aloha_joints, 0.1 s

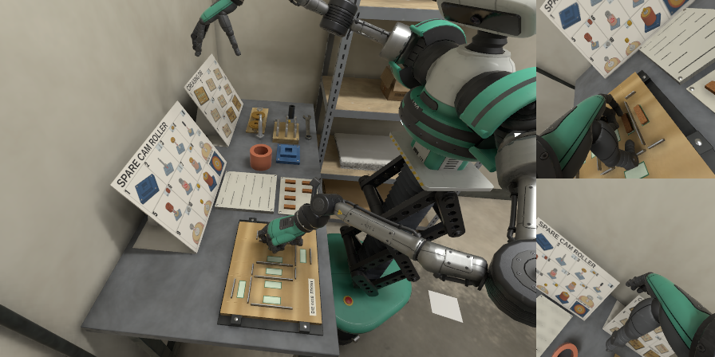R joints 106 24 -77 55 -107 82 -150, 656 -159 433, -3 1 -100, 100 0 -3, 96, tips 15 -12 123, 21 106 124, 4 106 125, -13 107 122, -28 104 102. L joints 52 65 -78 112 36 -54 58, 454 233 37, -6 2 -100, -100 8 6, 31, tips 16 -16 107, 16 -79 108, 6 -43 74, -10 -41 66, -21 -39 60. Torso joints 364. Base. Camera 506 624 657, -1 -73 -68, -100 -1 3
[0.910, 1.129, -1.361, 1.963, 0.621, -0.937, 1.015, 0.32, 0.016, -0.016, 0.107, 0.016, -0.079, 0.108, 0.006, -0.043, 0.074, -0.010, -0.041, 0.066, -0.021, -0.039, 0.060, 1.851, 0.420, -1.350, 0.957, -1.869, 1.432, -2.618, 1.00, 0.015, -0.012, 0.123, 0.021, 0.106, 0.124, 0.004, 0.106, 0.125, -0.013, 0.107, 0.122, -0.028, 0.104, 0.102, 0.364, 0.000, 0.000, 0.000]

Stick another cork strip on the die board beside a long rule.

[0.907, 1.136, -1.365, 1.973, 0.655, -0.956, 0.999, 0.32, 0.016, -0.015, 0.107, 0.016, -0.079, 0.108, 0.006, -0.043, 0.074, -0.010, -0.040, 0.065, -0.021, -0.039, 0.059, 1.850, 0.418, -1.350, 0.954, -1.870, 1.431, -2.619, 1.00, 0.015, -0.012, 0.123, 0.021, 0.106, 0.124, 0.004, 0.106, 0.125, -0.013, 0.107, 0.122, -0.028, 0.104, 0.102, 0.364, 0.000, 0.000, 0.000]
